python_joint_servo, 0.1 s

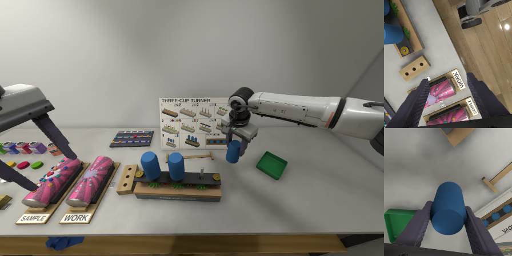R joints 97 15 -105 72 -91 81 -82, 579 -112 146, 15 -14 -98, 66 75 -1, 56. L joints 133 84 -96 129 -61 115 -47, 270 351 328, 0 0 -100, -99 14 0, 69. Torso joints 391. Base. Head 10 38. Camera 155 14 573, 78 13 -61, 17 -99 0
right.servo_j([1.700, 0.269, -1.840, 1.253, -1.584, 1.420, -1.432])
right.gripper.move(0.056)
left.servo_j([2.327, 1.468, -1.672, 2.247, -1.069, 2.013, -0.815])
left.gripper.move(0.069)
torso.move(0.391)
base.move(0.000, 0.000, 0.000)
head.move(0.167, 0.662)

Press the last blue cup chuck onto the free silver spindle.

right.servo_j([1.755, 0.244, -1.807, 1.341, -1.547, 1.482, -1.345])
right.gripper.move(0.046)
head.move(0.164, 0.662)
